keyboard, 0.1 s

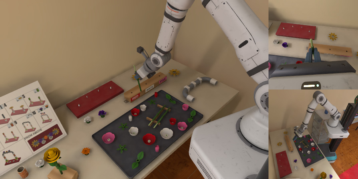R -21 645 893, -48 75 46, 62 -8 78, 6. Base. Camera 1553, -4 63 77, 100 6 0

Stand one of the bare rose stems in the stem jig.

> a5 f3 w7 i1 e3 j3 x6
